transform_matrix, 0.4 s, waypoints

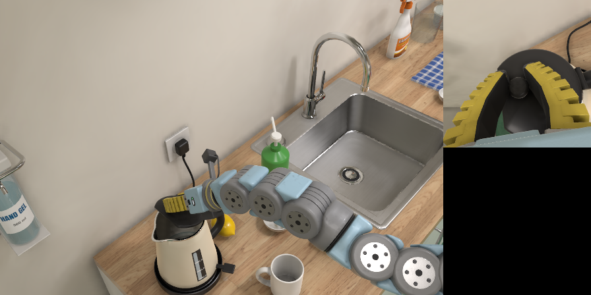R 790 309 1174, 76 26 -59, 0 -92 -40, 20. Camera 219 664 1976, 54 -48 -69, -70 -71 -5
matrix: 0.645 0.003 0.765 0.790 -0.302 -0.917 0.259 0.309 0.702 -0.398 -0.590 1.174; gripper: 0.020

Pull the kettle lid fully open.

matrix: 0.640 -0.003 0.768 0.790 -0.506 -0.755 0.418 0.290 0.579 -0.656 -0.485 1.190; gripper: 0.017
